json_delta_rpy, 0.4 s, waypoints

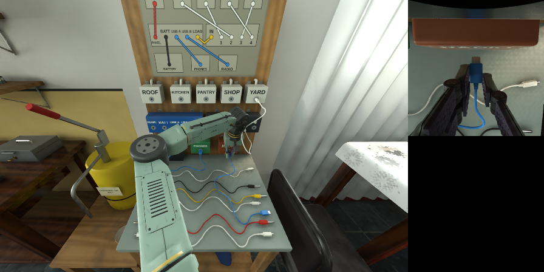R 816 -141 102, 24 0 -97, 0 -100 0, 17. Base. Head 0 33. Camera 245 0 579, 84 0 -54, 0 -100 0

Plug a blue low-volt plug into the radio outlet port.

{"arm": {"position": {"x": 3.8, "y": 0.4, "z": -1.3}, "rotation": {"roll": -0.1, "pitch": -0.2, "yaw": 0.1}, "grip": 0.00}, "base": {"forward": -0.3, "left": 0.0, "turn_left": 0.0}, "head": {"pan": 0.1, "tilt": 0.0}}
